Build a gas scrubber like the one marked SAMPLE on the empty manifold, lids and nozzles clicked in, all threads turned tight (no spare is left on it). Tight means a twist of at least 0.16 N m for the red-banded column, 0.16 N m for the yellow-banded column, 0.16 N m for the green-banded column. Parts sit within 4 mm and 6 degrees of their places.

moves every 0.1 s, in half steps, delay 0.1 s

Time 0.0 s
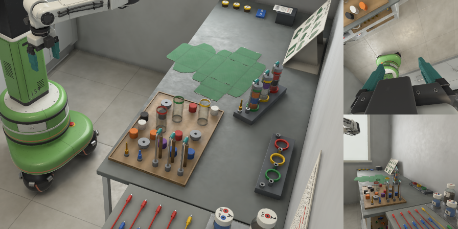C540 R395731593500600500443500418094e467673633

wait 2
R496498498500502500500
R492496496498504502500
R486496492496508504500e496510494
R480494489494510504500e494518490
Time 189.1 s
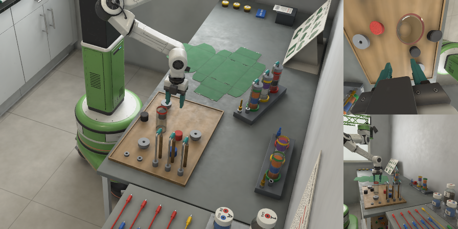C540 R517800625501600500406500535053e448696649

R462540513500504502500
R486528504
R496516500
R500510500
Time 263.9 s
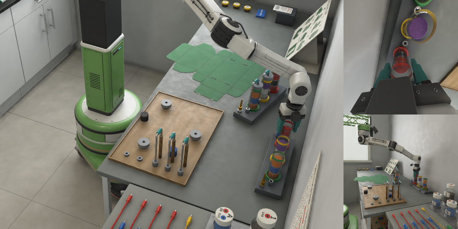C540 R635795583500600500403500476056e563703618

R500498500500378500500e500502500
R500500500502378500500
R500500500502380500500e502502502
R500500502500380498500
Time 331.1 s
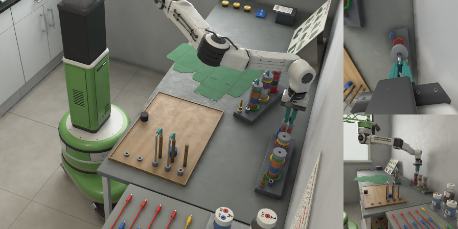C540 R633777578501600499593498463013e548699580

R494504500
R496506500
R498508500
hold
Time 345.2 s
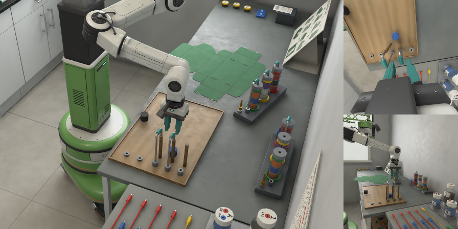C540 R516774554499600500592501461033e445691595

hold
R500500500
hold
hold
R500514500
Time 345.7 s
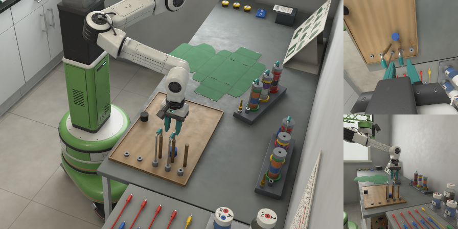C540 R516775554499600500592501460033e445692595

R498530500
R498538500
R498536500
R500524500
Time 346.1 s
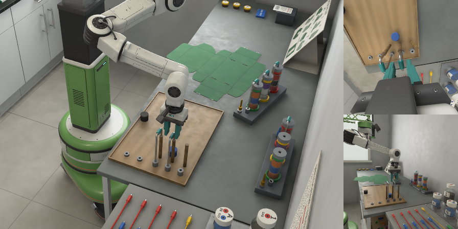C540 R516781554499600500592501461033e445695595

R500510502
hold
hold
R500498500500500500468
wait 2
R500500500
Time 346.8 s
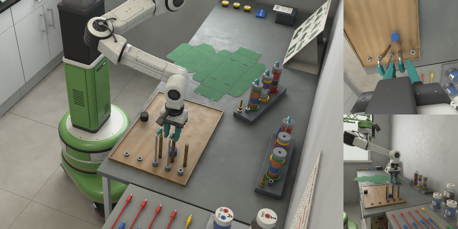C540 R516783554499600500592501461033e446697595

hold
hold
hold
hold
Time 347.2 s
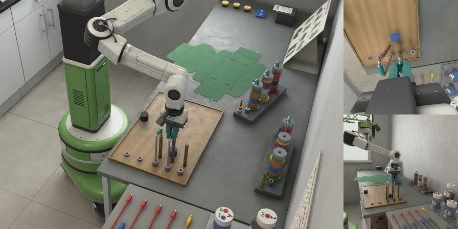C540 R516783554499600500592501461013e446697595

R500498500
R500482500
R500458500
R502426500e496450500
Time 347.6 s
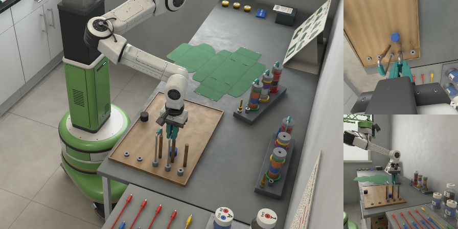C540 R516782554499600500592501461012e445697595

R506402502
R520388505
R536384509e518428489
R562396514e537432475
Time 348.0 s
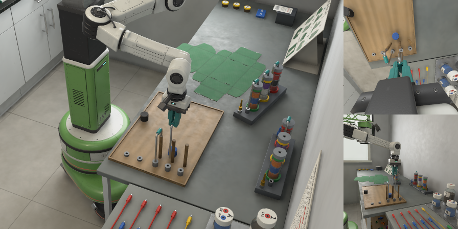C540 R518763555500600500592500460012e445685596

R585414521e557444462
R607440526500498500500
R617462528500498500500
R623482528
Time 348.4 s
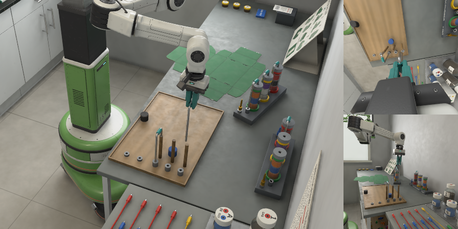C540 R535745559499600500592501461012e455673588

R625492524e604496447
R627502518500498500500e614500452
R628508510e619508458
R628516502e619516466
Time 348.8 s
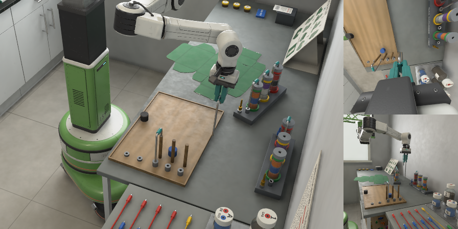C540 R561742564499600500592501462012e477672577

R626522496e623522474
R624528490e625530482
R623534482500498500500e622532492
R619540476e620534502
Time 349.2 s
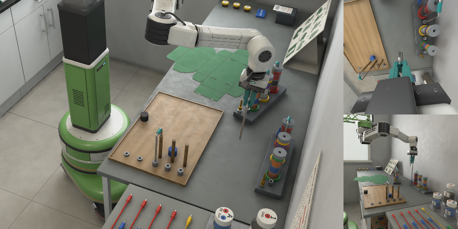C540 R588747563498600501593502462012e504677571

R617546476e620540510
R609550476e611544518
R599556477e605544523
R575560480
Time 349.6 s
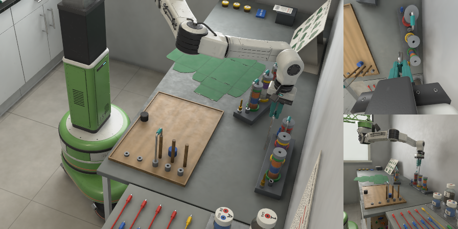C540 R613756559498600502593503463012e530685573

R546554488
R520538491
R504524494
R498512498
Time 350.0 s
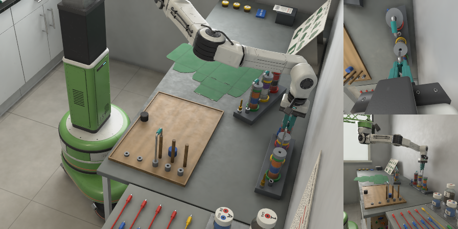C540 R624767556498600501593502463012e543693577

R498508500
hold
hold
hold
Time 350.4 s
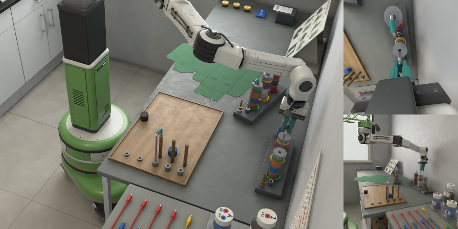C540 R624769556498600501593502463012e543694578

R500500500
R500506498
R498510498
R498510500
R498510500
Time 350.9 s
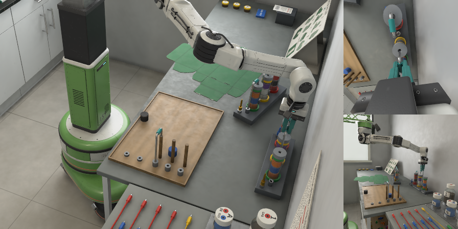C540 R624770556498600501593502463012e543695578

R500512500
R500512500
R498512500
R498510500
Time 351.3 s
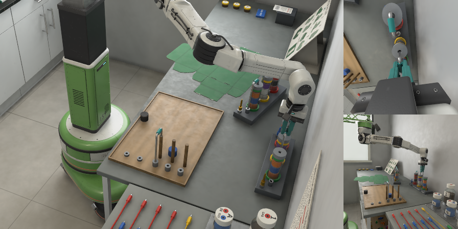C540 R624773556499600501593502463012e544696578

R498510500
R500510500500500502500e504498504
R500510500
R500510500
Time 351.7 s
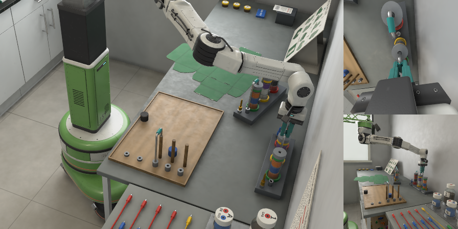C540 R624775556499600501593502463012e544697578

R498512500
R498510500
R498508500
hold
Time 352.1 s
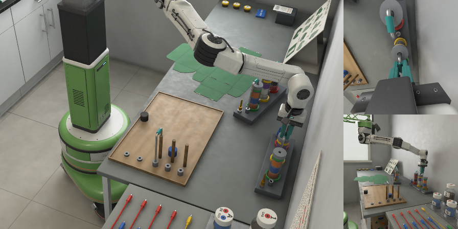C540 R624777556498600501593502463013e545698579

R500500500
hold
hold
R498500500
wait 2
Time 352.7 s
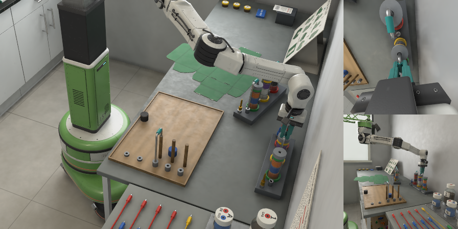C540 R624777556498600501593502463012e545698579

R498500500500500500520
hold
hold
hold
hold
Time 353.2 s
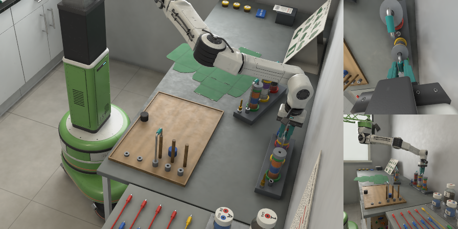C540 R624777556498600501593502463024e544698578

R500498500
R500494500
R500474500
R492454500
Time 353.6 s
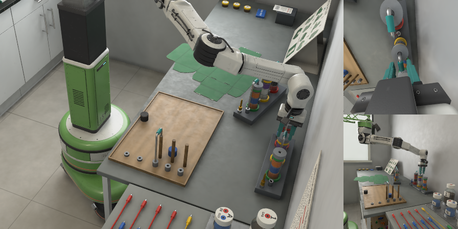C540 R624777556498600501593502463032e544698578

R460446501
R422452503e411460469
R392466502e385466466
R378480504e375474474
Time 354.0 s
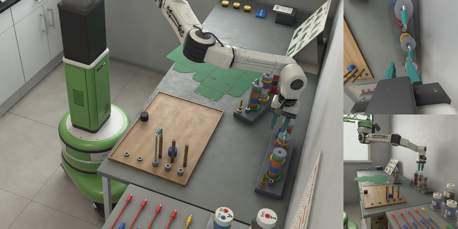C540 R613766556498600501593502463032e534692574

R370494506e368484484
R368492504500502500500e370484492
R368498506e372488504
R370498506e376486512
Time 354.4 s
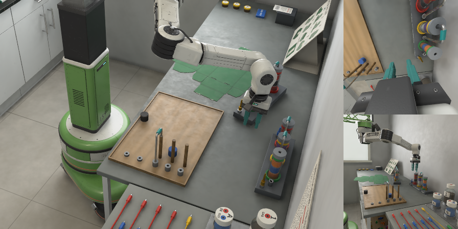C540 R586765557499600500593501462032e507688570

R370498506e375484522
R372498504e377488530
R372498504500502500500e383486538
R372494504
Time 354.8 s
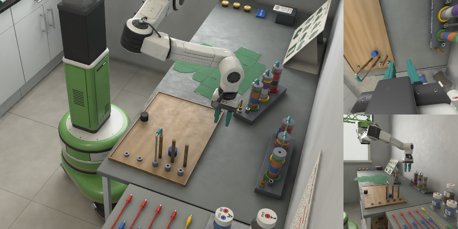C540 R559764558499600500593501462032e481685575

R370500506
R372498504
R372500504e404484567
R374504504e408484573
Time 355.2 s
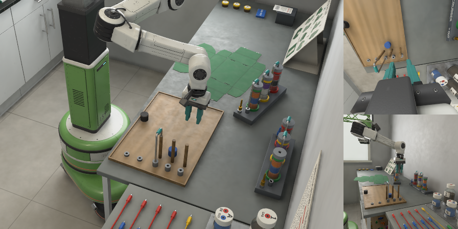C540 R531764559499600500592500461032e457682586

R380514504500502500500e422492571
R394524503
R424534502
R454540502
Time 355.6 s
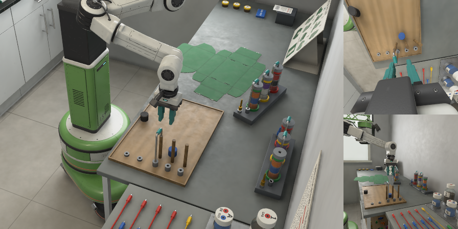C540 R508767559500600500592500461032e440681601

R480532501
R496518500500500500500
R500508500
R500506500
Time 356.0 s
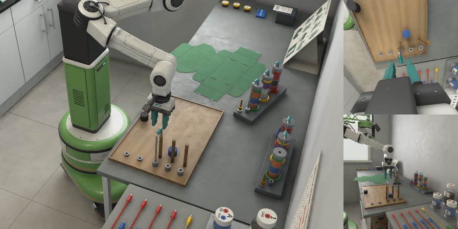C540 R504773559500600500592500461032e436685604

hold
hold
R500502500
R498520500
R498538500
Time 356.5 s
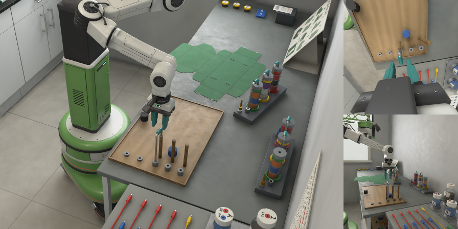C540 R504774559500600500592500461032e436685604

R498542500
R500536500
R500522502
hold
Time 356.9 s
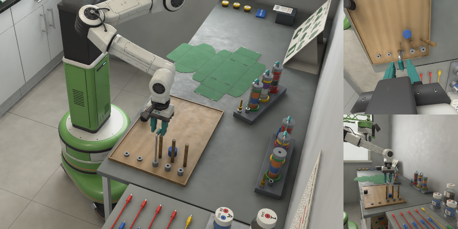C540 R503782559500600500592500461032e437691604

hold
R500500500
R500500500500500500468
hold
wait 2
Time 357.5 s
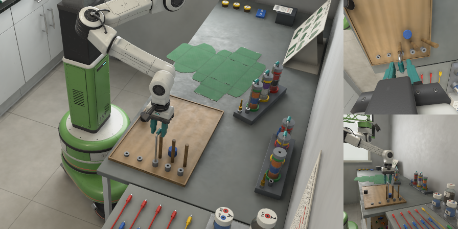C540 R503783560500600500592500461032e437692604

hold
hold
hold
hold
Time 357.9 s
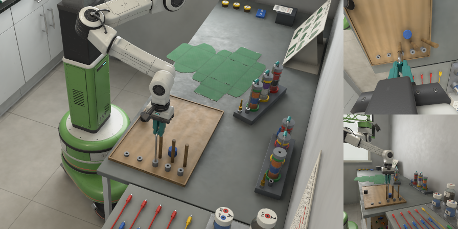C540 R503783560500600500592500461013e437692604

R500496500
R500478500
R502454498
R518434491
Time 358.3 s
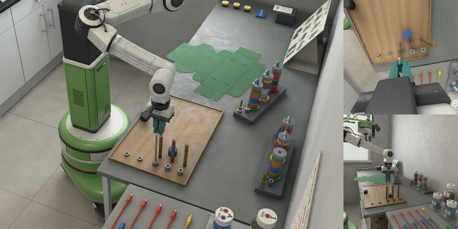C540 R503780559500600500592500461013e437691604

R541426481e525452473
R571436466e548460450
R596452455e570478432
R610466450500498500500e584494427
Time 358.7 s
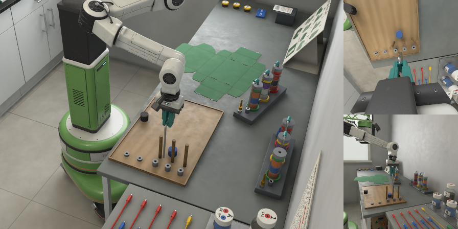C540 R514766554500600500592500461012e442682598

R612468450e594494429
R614472450e598494435
R616474454
R615474460
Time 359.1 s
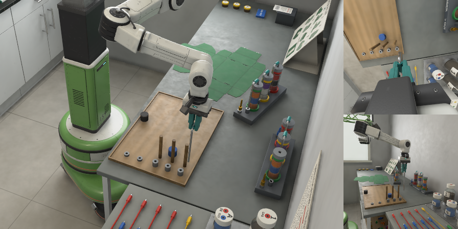C540 R538760544499600500592501461012e461680583

R617474464e605500457
R619474470500498500500e611496464
R621474476e613496472
R621474482e613496480
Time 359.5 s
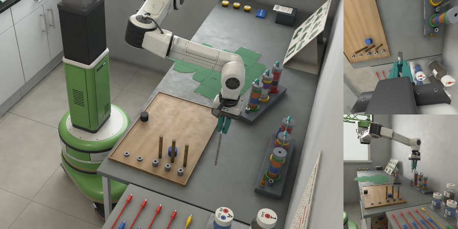C540 R563755536499600501593501462012e484681574

R622476488e614496488
R624478494498498500500e616498496
R624482498e622506502
R622496498e626516510
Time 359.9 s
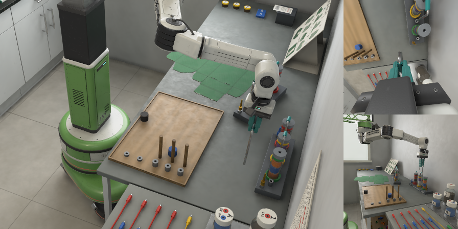C540 R589750534499600501593501463012e509680571

R618518498e625528520
R598548499e605538525
R572570500e583544525
R538572499
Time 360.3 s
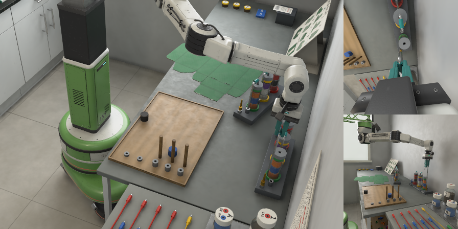C540 R612756534499600501593501463012e535685574

R516562499
R502536496
R498520498
R498510500
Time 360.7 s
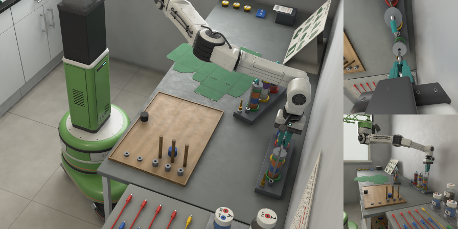C540 R615767534499600500593501463012e543693577

R498508500
hold
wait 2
R500500500
R500506500
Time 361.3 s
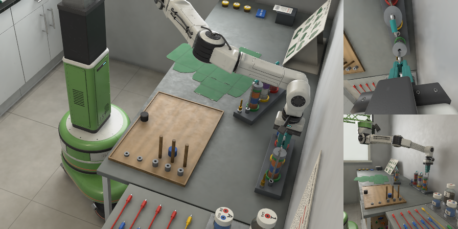C540 R615769534499600500593501463012e543694577

R498510500
R498510498
R498510498500500498500
R500512500
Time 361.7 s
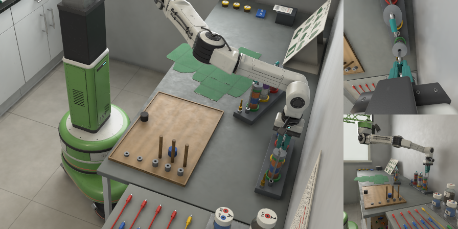C540 R615770534499600500593501463012e543695578

R500512502
R500510502
R500510500
R500510500
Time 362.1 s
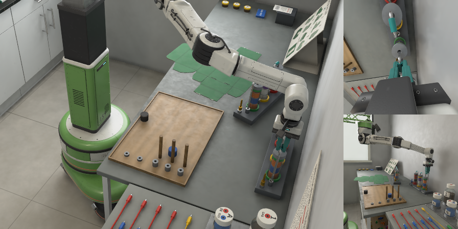C540 R615773534500600500593500463012e543697578

R500510500
R500510500
R500512500
R500512500
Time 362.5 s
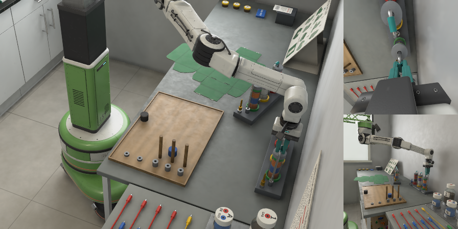C540 R615775534500600500593500463012e543699578

R500510500
R500506500
hold
hold
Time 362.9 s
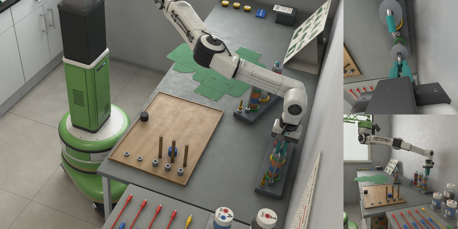C540 R615777534500600500593500463013e544700578

R498502500500500500528
hold
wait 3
R500500500
hold
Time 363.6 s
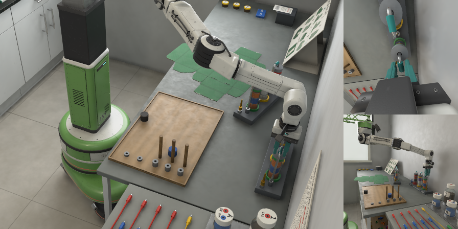C540 R615778534500600500593500463028e544700578

hold
R498494502
R498476502e494480496
R494456506e482466489
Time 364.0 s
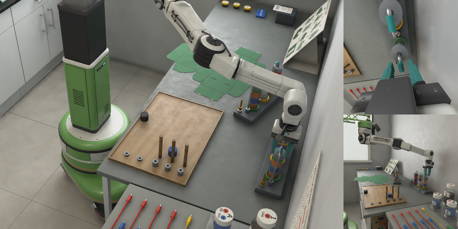C540 R615777534500600500593500463041e544700578

R485438518e465456481
R475430531
R465426543
R456434553
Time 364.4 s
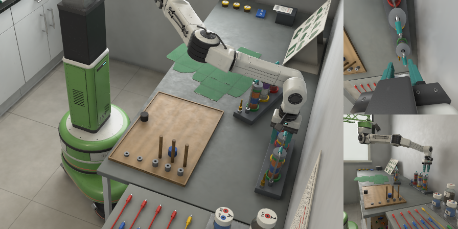C540 R612766537500600500593500463041e536691575

R448444560e424452484
R446452564
R448462562
R454472557
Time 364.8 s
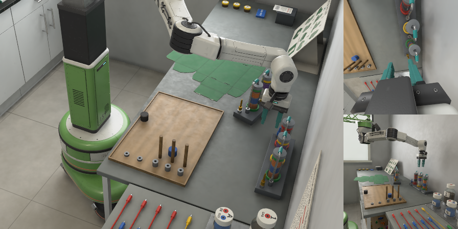C540 R602753549500600499593500463041e520682571

R467480543
R477488527
R490496514e488486502
Re498490502
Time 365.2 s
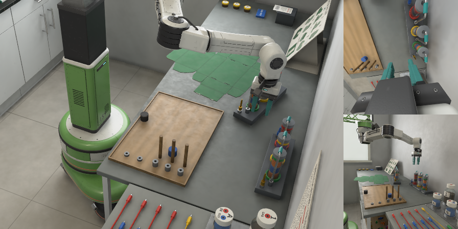C540 R595749558500600500593500463041e510678571

hold
hold
hold
hold
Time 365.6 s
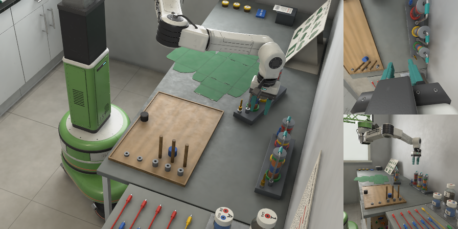C540 R594749559500600500593500463041e510677571

hold
hold
hold
hold
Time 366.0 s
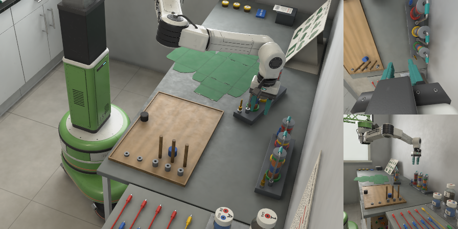C540 R594749559500600500593500463041e510677571

hold
hold
hold
hold
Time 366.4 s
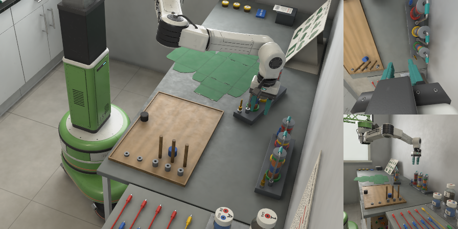C540 R594749559500600500593500463041e510677571

done
